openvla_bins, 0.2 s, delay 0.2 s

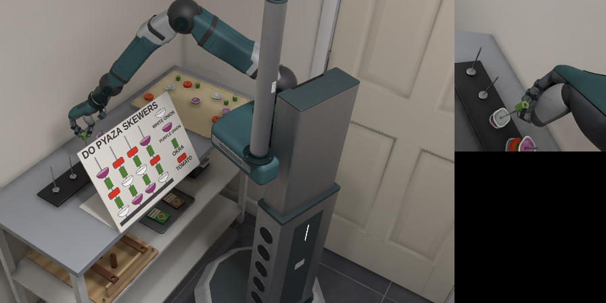R -493 -63 1819, -5 75 66, -99 -13 8, 10, tips 15 30 124, 21 58 126, 4 53 124. Base. Camera 1345, 5 -75 -66

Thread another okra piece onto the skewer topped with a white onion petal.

128 129 130 128 128 128 0 128 128 128 128 128 128 128 127 127 128 128 128
